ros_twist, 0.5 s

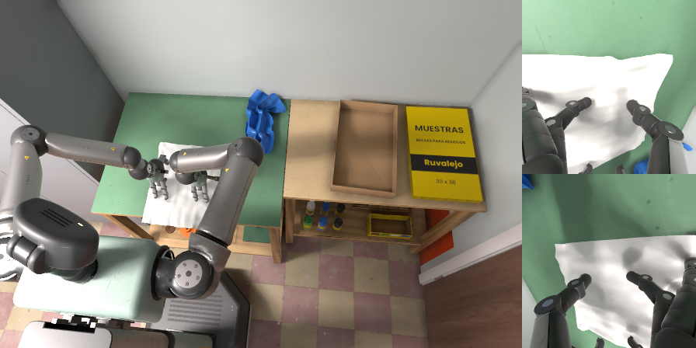R 537 -94 842, 40 -3 -91, -91 5 -40, 51, tips 0 -35 145, 23 102 130, 0 34 147, -23 102 130. L 546 78 839, 41 -3 -91, 91 -5 41, 51, tips 0 35 145, 23 -108 124, 0 -34 147, -23 -108 124. Base. Camera -51 -469 2150, 42 10 -90, 10 -99 -6

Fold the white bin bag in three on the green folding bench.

right_twist: {linear: {x: -0.009, y: 0.002, z: 0.069}, angular: {x: 0.00, y: -0.01, z: 0.02}}
right_gripper: {position: 0.052}
right_thumb: {thumb_x: 0.000, thumb_y: 0.000, thumb_z: 0.000}
right_index: {index_x: 0.000, index_y: 0.003, index_z: -0.003}
right_middle: {middle_x: 0.000, middle_y: 0.000, middle_z: 0.000}
right_ring: {ring_x: 0.000, ring_y: 0.004, ring_z: -0.001}
left_twist: {linear: {x: -0.012, y: 0.001, z: 0.070}, angular: {x: 0.00, y: -0.01, z: 0.02}}
left_gripper: {position: 0.052}
left_thumb: {thumb_x: 0.000, thumb_y: 0.000, thumb_z: 0.000}
left_index: {index_x: 0.000, index_y: 0.010, index_z: 0.016}
left_middle: {middle_x: 0.000, middle_y: 0.000, middle_z: 0.000}
left_ring: {ring_x: 0.000, ring_y: 0.014, ring_z: 0.020}
cmd_vel: {linear: {x: 0.000, y: 0.000}, angular: {z: 0.000}}
